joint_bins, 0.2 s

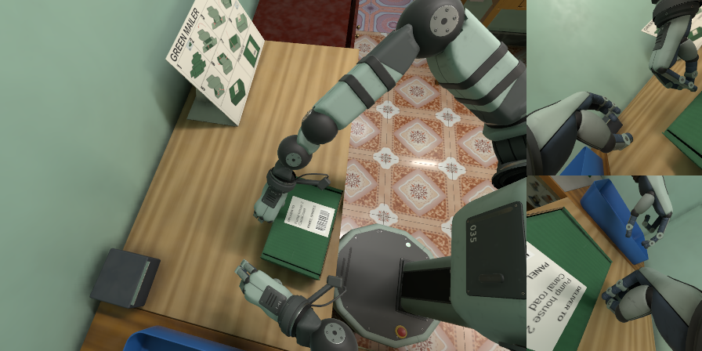R joints 122 17 45 97 12 -16 -75, 522 8 894, 10 0 -99, 26 96 3, 0, tips 11 37 99, 20 41 105, 3 39 104, -11 42 102. L joints 68 60 121 134 53 48 -54, 514 148 951, 45 -20 -87, -86 16 -49, 33, tips 13 -15 104, 20 -65 105, 6 -58 105, -8 -34 53. Torso joints 656. Base. Camera 450 150 1510, 18 -36 -92, -95 -29 -7

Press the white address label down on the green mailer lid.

142 141 128 161 133 146 139 1 128 128 128 128 128 128 128 128 128 128 128 128 148 116 121 129 166 106 179 128 128 128 128 128 128 128 128 127 128 128 128 128 129 128 128 128
